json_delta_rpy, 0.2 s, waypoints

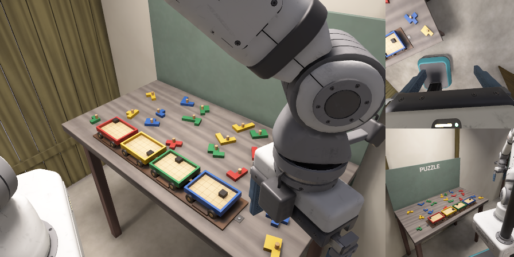R 421 -247 252, 0 0 -100, 0 -100 0, 110. Base. Camera 219 -389 589, 37 72 -58, 88 -48 -3

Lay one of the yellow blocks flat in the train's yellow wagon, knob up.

{"arm": {"position": {"x": 2.2, "y": 0.2, "z": -1.1}, "rotation": {"roll": 0.0, "pitch": 0.2, "yaw": 0.0}}, "base": {"forward": 26.2, "left": 0.8, "turn_left": 1.1}}
